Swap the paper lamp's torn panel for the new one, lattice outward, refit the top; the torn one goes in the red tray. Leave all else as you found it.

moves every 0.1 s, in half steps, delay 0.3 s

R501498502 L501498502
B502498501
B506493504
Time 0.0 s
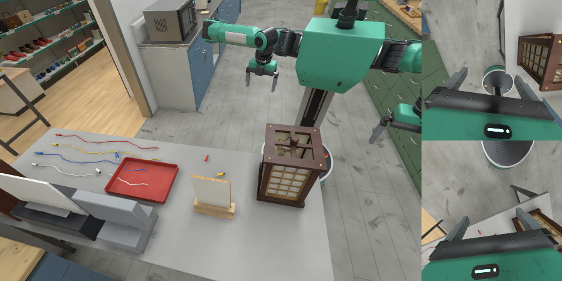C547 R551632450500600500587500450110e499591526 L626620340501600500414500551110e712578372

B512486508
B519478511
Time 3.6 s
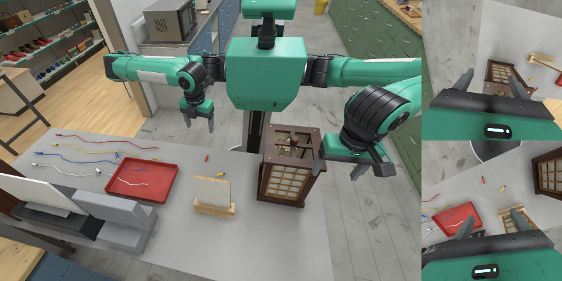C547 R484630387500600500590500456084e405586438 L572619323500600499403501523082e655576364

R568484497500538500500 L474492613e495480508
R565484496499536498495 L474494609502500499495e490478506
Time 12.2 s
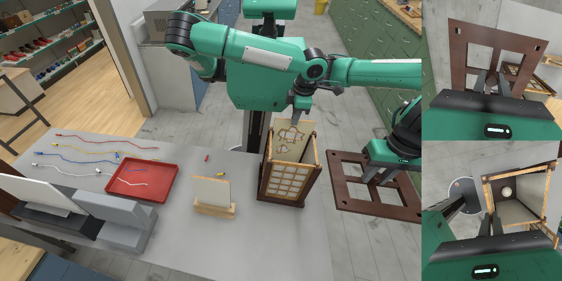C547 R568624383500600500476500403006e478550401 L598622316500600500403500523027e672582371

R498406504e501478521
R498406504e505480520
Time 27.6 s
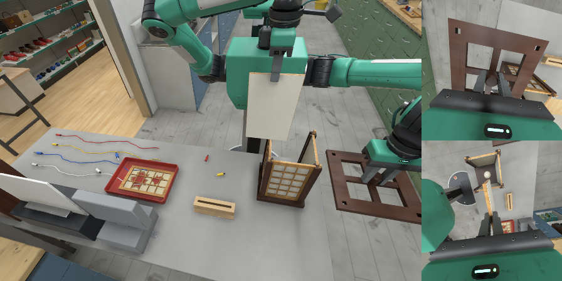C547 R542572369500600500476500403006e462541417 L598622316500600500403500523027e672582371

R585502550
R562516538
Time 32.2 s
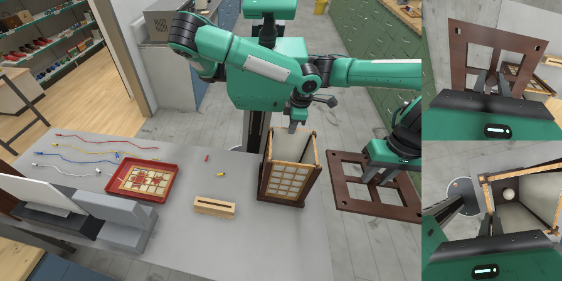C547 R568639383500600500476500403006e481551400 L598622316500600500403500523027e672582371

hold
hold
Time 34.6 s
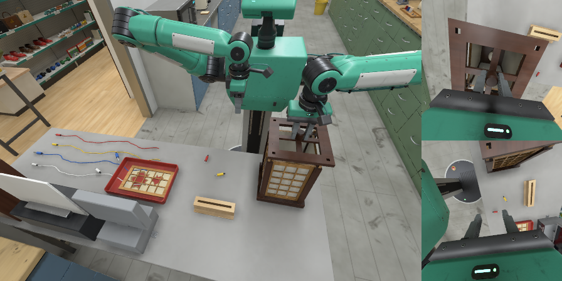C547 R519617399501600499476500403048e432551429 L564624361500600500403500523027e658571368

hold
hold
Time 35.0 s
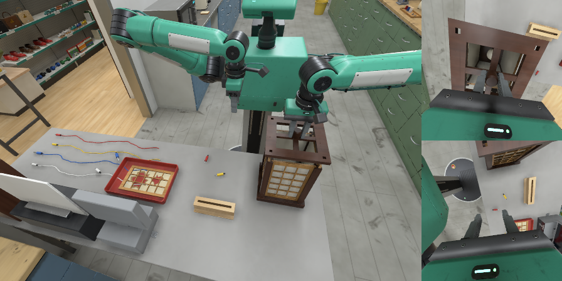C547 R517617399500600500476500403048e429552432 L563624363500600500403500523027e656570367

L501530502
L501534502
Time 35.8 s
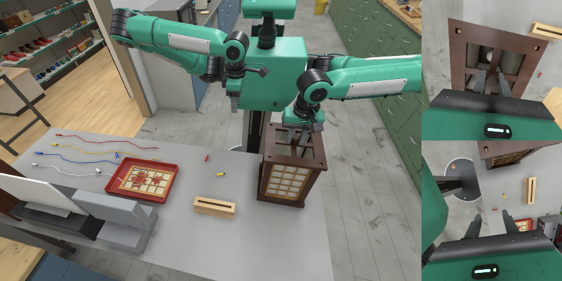C547 R517617399500600500476500403048e429552432 L563633363500600500403500523027e656574365

hold
L501500502500500500521
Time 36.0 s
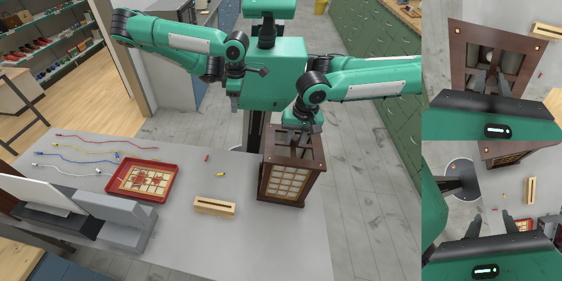C547 R517617399500600500476500403048e429552432 L563634363500600500403500523027e656575365

hold
hold
L499498503
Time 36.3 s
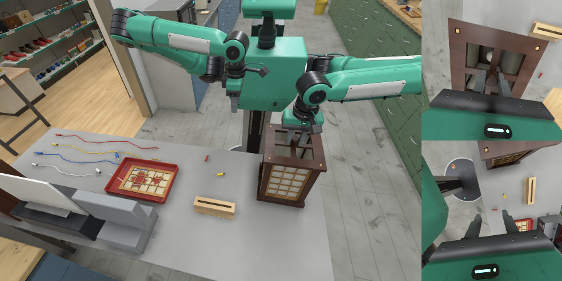C547 R517617399500600500476500403048e429552432 L563634363500600500403500523028e656575365

L499494503500500500504
L499478503e499488505
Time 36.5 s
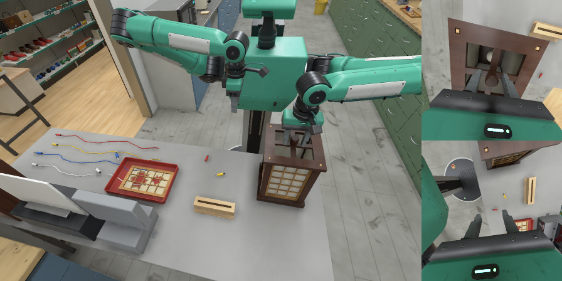C547 R517617399500600500476500403048e429552432 L563634363500600500403500523048e656575365

L499460503500500500507e499480510
L501442506e501476513
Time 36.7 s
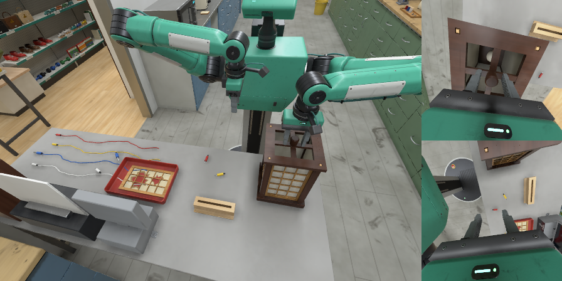C547 R517617399500600500476500403048e429552432 L563634363500600500403500523052e656575365

L503430512500500500508e499474514
L505424525e501470518
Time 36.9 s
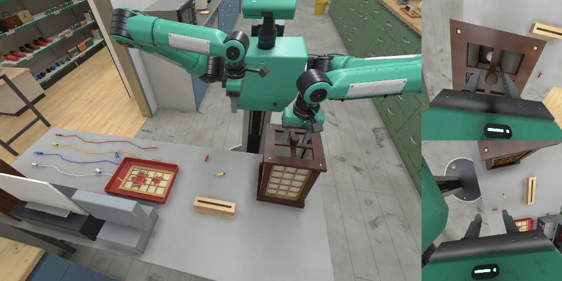C547 R517617399500600500476500403048e429552432 L563631362500600500403500523059e656574365

L507430535500500500503e505470520
L509444534
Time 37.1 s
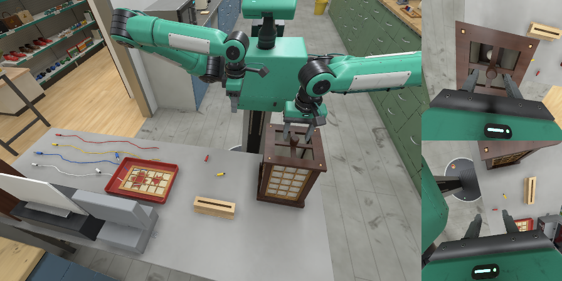C547 R517617399500600500476500403048e429552432 L563625363500600500403500523067e656571367

L506460526
L504480514
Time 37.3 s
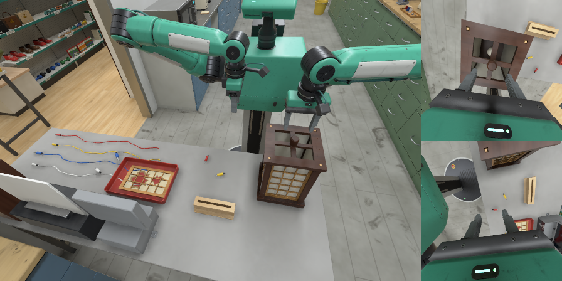C547 R517617399500600500476500403048e429552432 L564617366500600500403500523070e656568369

hold
hold
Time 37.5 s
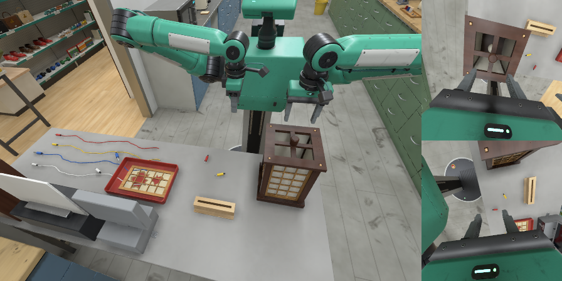C547 R517617399500600500476500403048e429552432 L565611369500600500403500523070e657565371

hold
hold
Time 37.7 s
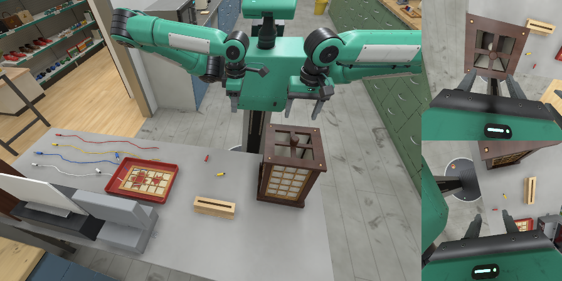C547 R517617399500600500476500403048e429552432 L565610370500600500403500523070e657564372

hold
hold
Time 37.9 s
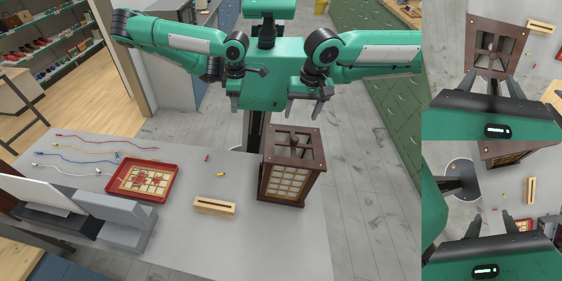C547 R517617399500600500476500403048e429552432 L565610370500600500403500523070e657564372

hold
hold
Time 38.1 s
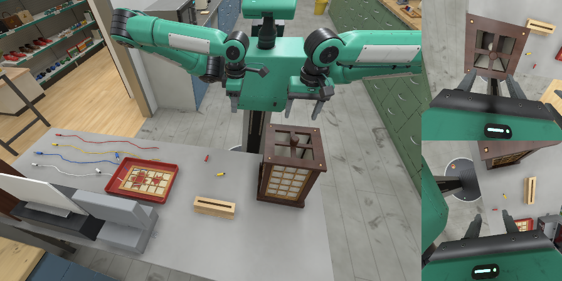C547 R517617399500600500476500403048e429552432 L565610370500600500403500523070e657564372

hold
hold
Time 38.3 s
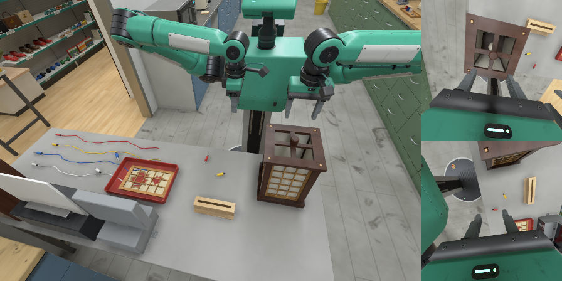C547 R517617399500600500476500403048e429552432 L565610370500600500403500523070e657564372

hold
hold
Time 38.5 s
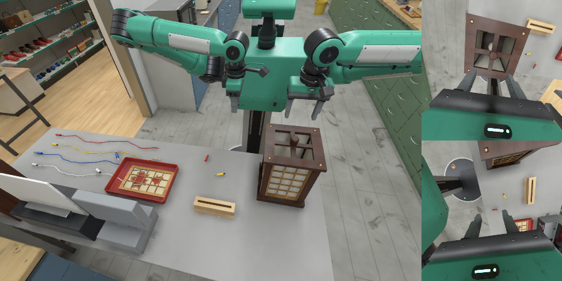C547 R517617399500600500476500403048e429552432 L565610370500600500403500523070e657564372

done
